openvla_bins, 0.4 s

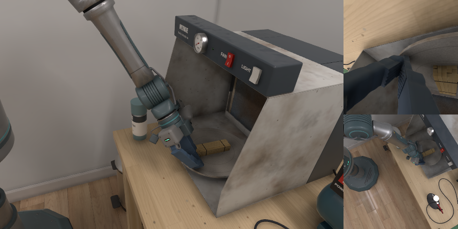R 74 148 713, 51 84 18, 38 -40 84, 0. Camera 554, 4 -84 -54

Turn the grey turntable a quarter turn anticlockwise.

171 138 116 128 130 130 0
